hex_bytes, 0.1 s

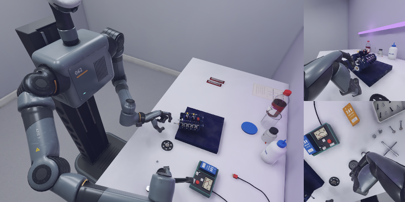R 56 729 319, 7 42 91, -5 91 -41, 0, tips 24 43 81, 23 47 124, 6 44 75, -13 40 67. L 82 766 577, 71 66 -26, -60 37 -71, 21, tips 17 -20 108, 26 -72 109, 6 -44 75, -13 -40 67. Camera 832, 0 71 71, 100 0 0

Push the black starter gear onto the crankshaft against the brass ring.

800800800800800800FFF80080080080080080080080080080080080081C82F8057A576A8A1C7E800800800800800800800800800800800800
